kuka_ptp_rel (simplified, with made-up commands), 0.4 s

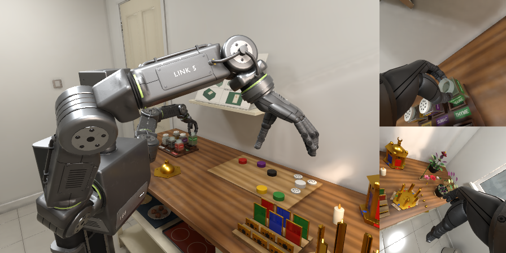R joints 151 15 -130 66 126 -73 36, 567 -106 1299, 0 0 -100, 100 0 0, 81, tips 13 -10 103, 18 89 104, 3 90 105, -11 90 102, -24 88 86. L joints 71 120 -88 48 113 -50 -10, 64 860 984, 0 -1 -100, -43 -91 1, 32, tips 13 -16 104, 19 -59 105, 5 -62 106, -9 -35 47, -18 -35 43. Torso joints 672. Base. Camera 539 -609 1491, -31 91 -29, 95 30 -5

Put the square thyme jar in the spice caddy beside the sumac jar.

L: PTP_REL {A1 3.38, A2 -1.85, A3 -2.17, A4 -5.55, A5 0.60, A6 -0.35, A7 -3.40}
L: GRIP(16.7)
L: SET_thumb({thumb_x -1.7, thumb_y 0.0, thumb_z 0.0})
